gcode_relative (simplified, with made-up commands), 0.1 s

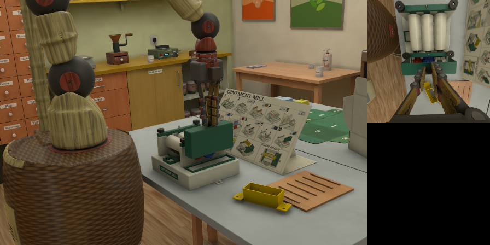R 402 -121 915, 0 1 -100, 99 10 0, 16. Base. Camera -219 -1152 1254, 44 85 -28, 88 -47 -6

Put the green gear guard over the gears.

G91 G1 X0.0 Y-0.1 Z-9.4 A0.0 B0.0 C0.0 S7.4
